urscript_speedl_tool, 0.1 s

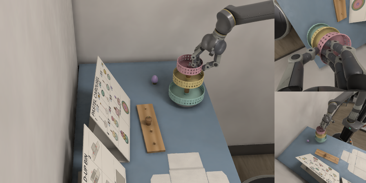R 320 1022 1539, -29 95 10, -90 -31 31, 0, tips 0 -15 175, 30 19 178, 0 8 177, -30 16 178. Base. Camera 1245, 1 61 79, 100 -1 0

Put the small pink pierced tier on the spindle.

speedl(in_tool([0.000, 0.000, 0.000, 0.00, 0.00, 0.00]), a=5)
rq_move(248)
set_thumb([0.000, -0.018, 0.002])
set_index([0.000, 0.012, 0.001])
set_middle([0.000, 0.015, 0.002])
set_ring([0.000, 0.017, 0.002])
set_base([0.000, 0.000, 0.00])
